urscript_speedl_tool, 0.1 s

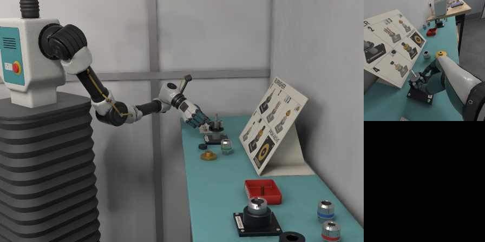R 105 494 1759, 79 61 3, 3 0 -100, 13, tips 15 27 124, 15 66 125, 7 44 74, -10 40 66, -21 39 60. Base. Camera 578, 0 27 96, 100 2 0

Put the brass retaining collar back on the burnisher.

speedl(in_tool([-0.021, 0.052, -0.109, 0.14, -0.01, -0.10]), a=5)
rq_move(192)
set_thumb([0.000, 0.000, 0.000])
set_index([0.000, 0.000, 0.000])
set_middle([0.000, 0.000, 0.000])
set_ring([0.000, 0.000, 0.000])
set_little([0.000, 0.000, 0.000])
set_base([0.000, 0.000, 0.00])
